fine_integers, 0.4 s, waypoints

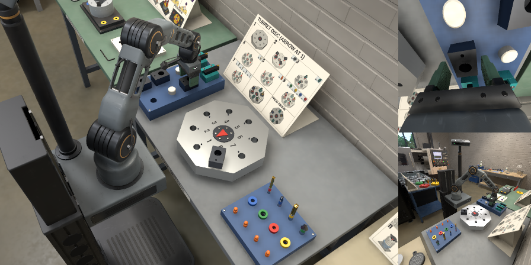R 480 255 101, 0 0 -100, 0 100 0, 64. Base. Camera -91 -718 1153, 34 52 -78, 85 -52 2
47992,25467,10091,-59,31401,-47,6395,0,0,0

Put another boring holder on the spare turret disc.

47972,25543,7478,-61,31412,-62,2395,4,0,-3
